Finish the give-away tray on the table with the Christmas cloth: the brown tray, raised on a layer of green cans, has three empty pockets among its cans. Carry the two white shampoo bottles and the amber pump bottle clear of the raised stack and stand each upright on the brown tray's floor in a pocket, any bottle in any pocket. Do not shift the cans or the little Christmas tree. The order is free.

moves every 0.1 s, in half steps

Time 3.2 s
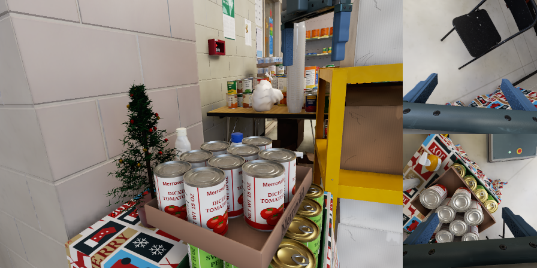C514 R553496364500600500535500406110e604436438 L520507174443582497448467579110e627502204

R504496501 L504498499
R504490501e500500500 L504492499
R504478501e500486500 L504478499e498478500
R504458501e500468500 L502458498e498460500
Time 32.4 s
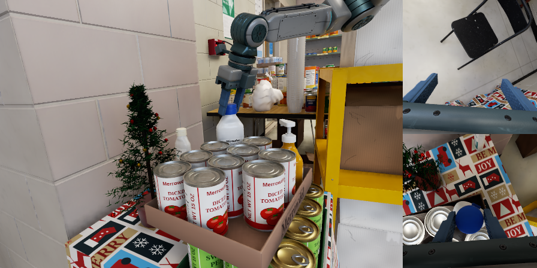C514 R517525411476593527575500566058e614460429 L520495174443582497448467579110e627490204

hold
hold
hold
R502498500
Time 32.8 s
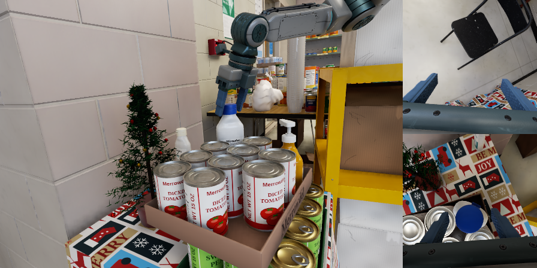C514 R517525411476593527575500566073e614460429 L520495174443582497448467579110e627490204

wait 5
R502496500
hold
hold
R504476497
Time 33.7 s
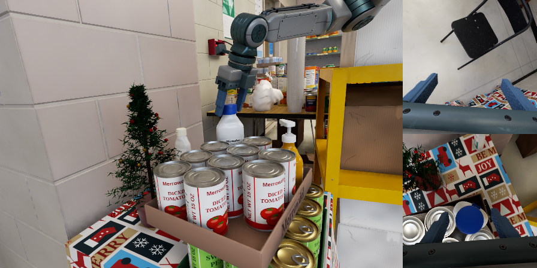C514 R517525411476593527575500566073e614460429 L520495174443582497448467579110e627490204

R500454500500500502500
R482434523505500503500
R458430552507498507500
R433436584510498509500
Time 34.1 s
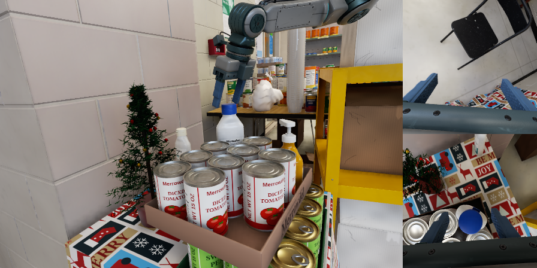C514 R516519412475593528575500566073e612453432 L520495174443582497448467579110e627490204

R420446605510498511500
R416446618510498511500
R419440621512498512500
R425430622512498512500
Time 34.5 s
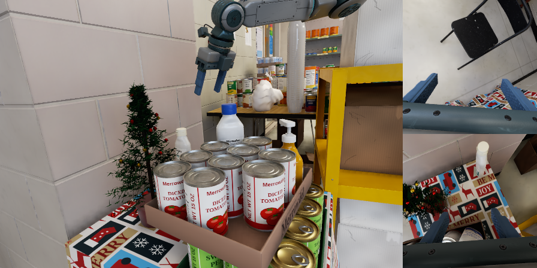C514 R502510430470589533574500567073e607449432 L520495175443582497448467579110e627490204

R432426623514498512500
R436424624514498512500
R438426626514498512500
R440426628514498514500
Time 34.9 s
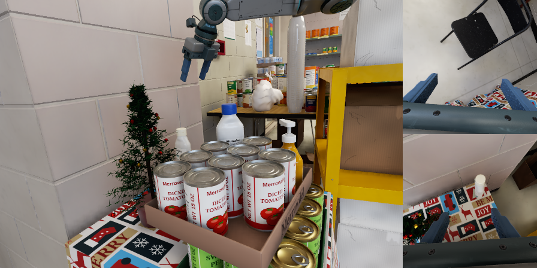C514 R491499449464585538573500568073e601446431 L520494174443582497448467579110e627490204

R443426629514496514500
R450426626514496514500
R457426619514496514500
R468436599512498512500
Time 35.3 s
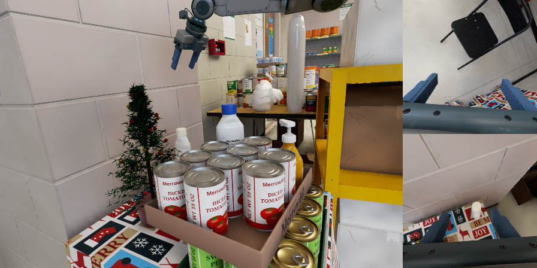C514 R483490466459580543572500569073e595445428 L520495175443582497448467579110e627490204

R476446577510498511500
R488464549
hold
hold
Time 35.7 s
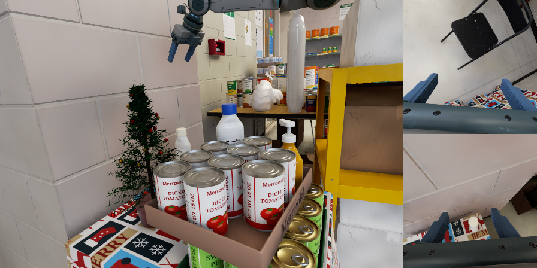C514 R479482479454576546571501570073e591443426 L520495174443582497448467579110e627490204

R502494502502500502500
hold
hold
hold
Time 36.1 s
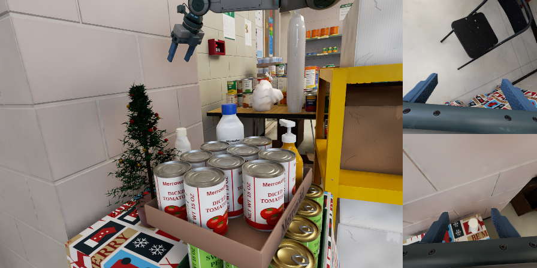C514 R478482479454575547571500570073e591443426 L520495174443582497448467579110e627490204

R506500499 L502502500
R506510499e495518495 L502510500e496512501
R506522499e495530495 L504524499e496524501
R504534499e493544495 L504536499e496538501
